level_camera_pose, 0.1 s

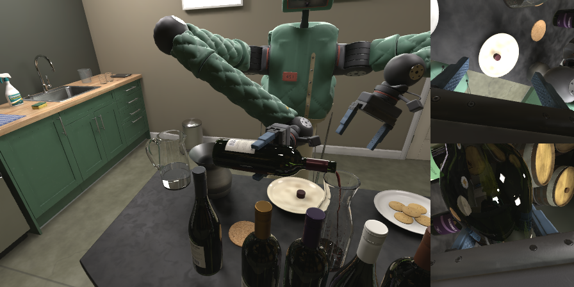R 87 311 504, -67 1 -74, -5 -100 3, 75. L 395 330 638, -48 87 -13, -87 -49 -3, 108. Camera 577, -2 45 89, 100 5 0
R522578376433501426495400503075 L599582409452587487413451497108

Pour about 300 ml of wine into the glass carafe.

R522577376433501426496400503065
